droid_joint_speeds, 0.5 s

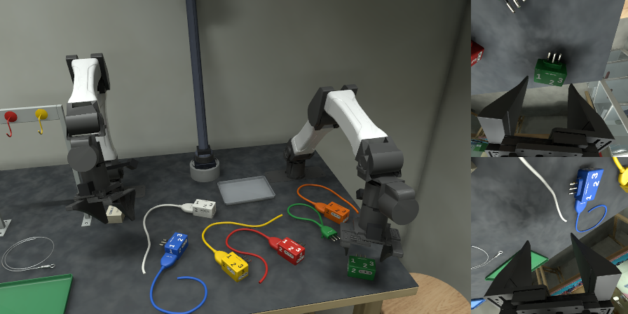R joints 3 -12 119 50 84 29, 332 -245 110, 37 13 -92, 37 89 27, 75. L joints -2 41 63 65 83 -27, 513 317 58, 20 -12 -97, 43 90 -2, 75. Camera 1129 -90 704, -86 15 -49, 18 98 -1

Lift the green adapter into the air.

[0.00, 0.00, 0.00, 0.00, 0.00, 0.00, 0.00, 0.01, 0.05, 0.21, -0.29, 0.03, 0.01, 0.00]
